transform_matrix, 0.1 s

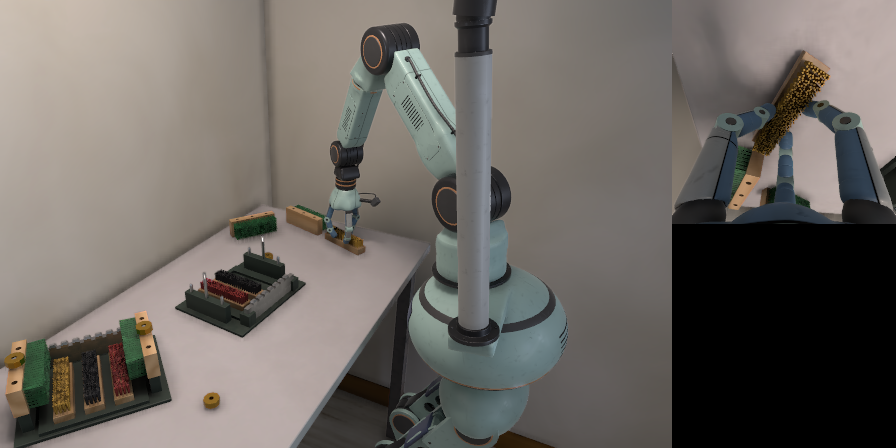R 365 -238 42, 0 -1 -100, 35 94 -1, 37, tips 0 -19 149, 25 17 150, -24 17 150. Base. Camera -184 966 714, 39 -81 -44, -90 -44 2
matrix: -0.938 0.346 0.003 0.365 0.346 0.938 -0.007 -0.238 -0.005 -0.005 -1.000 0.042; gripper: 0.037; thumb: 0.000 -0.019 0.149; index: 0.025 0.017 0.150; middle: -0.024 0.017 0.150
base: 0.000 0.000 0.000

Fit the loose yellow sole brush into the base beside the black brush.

matrix: -0.929 0.371 0.003 0.366 0.371 0.929 -0.007 -0.236 -0.005 -0.005 -1.000 0.054; gripper: 0.022; thumb: 0.000 -0.005 0.144; index: 0.018 0.011 0.148; middle: -0.017 0.009 0.148
